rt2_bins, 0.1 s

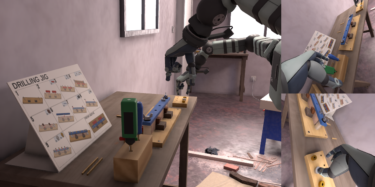R 503 -433 70, 0 1 -100, 85 53 1, 25, tips 12 13 104, 12 65 105, 5 36 63, -8 34 55. L 415 317 285, 1 0 -100, -86 51 -1, 48, tips 13 2 105, 12 -80 106, 5 -36 62, -9 -34 55. Base. Camera 303 1098 432, 27 -94 -23, -96 -27 0

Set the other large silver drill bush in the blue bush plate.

0 126 125 123 129 128 129 177 128 128 128 128 128 128 128 128 128 128 128 128 128 128 128 128 128 128 105 128 128 128 128 128 128 128 128 128 128 128 128 128 128 128
